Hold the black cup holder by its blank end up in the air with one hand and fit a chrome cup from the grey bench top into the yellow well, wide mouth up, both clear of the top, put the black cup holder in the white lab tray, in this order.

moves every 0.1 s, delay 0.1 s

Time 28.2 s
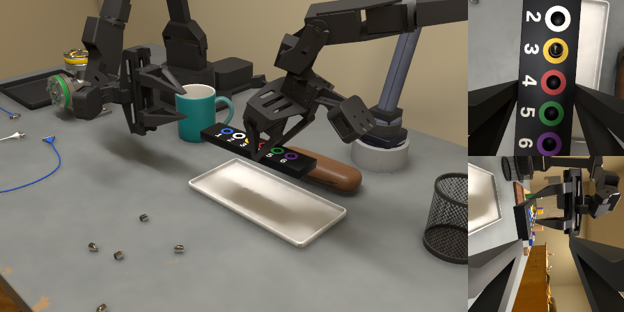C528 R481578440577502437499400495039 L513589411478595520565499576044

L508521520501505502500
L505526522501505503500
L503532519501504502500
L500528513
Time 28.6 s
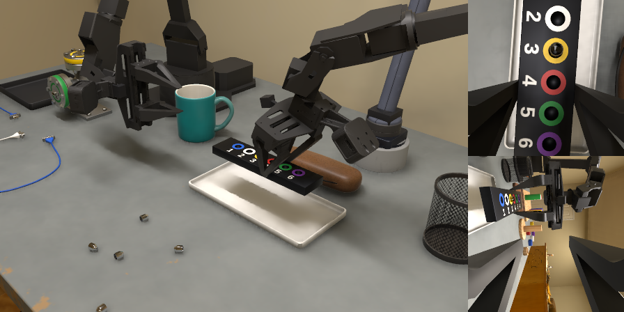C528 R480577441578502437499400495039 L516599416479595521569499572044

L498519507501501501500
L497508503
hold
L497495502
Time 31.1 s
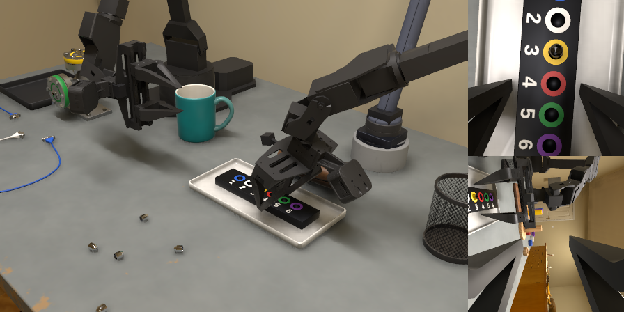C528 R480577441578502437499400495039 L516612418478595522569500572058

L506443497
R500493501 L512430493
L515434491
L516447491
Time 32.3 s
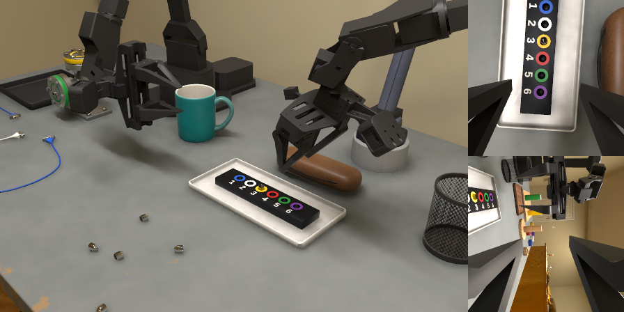C528 R480577441578502437499400495039 L524592414478595521569500572058

hold
hold
hold
hold
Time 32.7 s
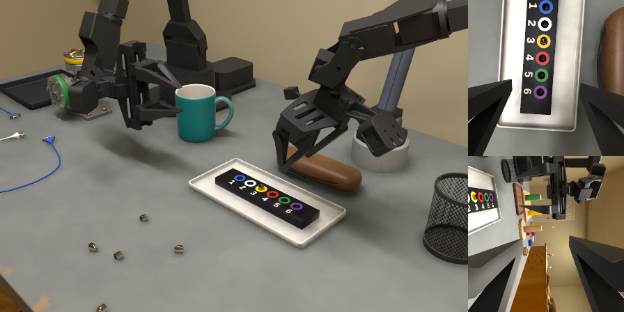C528 R480577441578502437499400495039 L524592414478595521569500572058

done
